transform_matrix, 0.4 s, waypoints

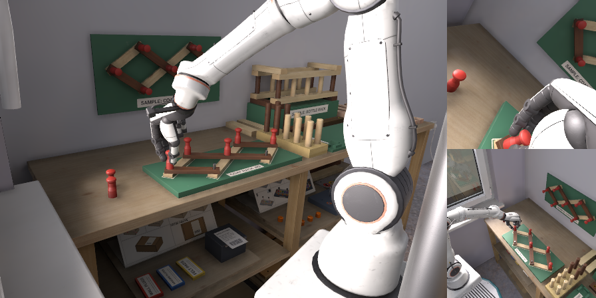R 640 -29 82, 5 -16 -99, 97 -22 9, 14, tips 21 47 176, 34 79 177, 9 86 179, -14 60 81, -31 59 73. Base. Camera -72 601 444, 59 -74 -34, -77 -63 3
matrix: 0.234 0.971 0.054 0.640 0.962 -0.223 -0.158 -0.029 -0.142 0.089 -0.986 0.082; gripper: 0.014; thumb: 0.021 0.047 0.176; index: 0.034 0.079 0.177; middle: 0.009 0.086 0.179; ring: -0.014 0.060 0.081; little: -0.031 0.059 0.073
base: 0.000 0.000 0.000

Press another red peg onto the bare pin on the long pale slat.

matrix: 0.208 0.976 0.057 0.645 0.968 -0.197 -0.157 -0.019 -0.142 0.088 -0.986 0.110; gripper: 0.034; thumb: 0.021 0.039 0.176; index: 0.034 0.094 0.178; middle: 0.009 0.095 0.177; ring: -0.014 0.057 0.090; little: -0.031 0.057 0.081
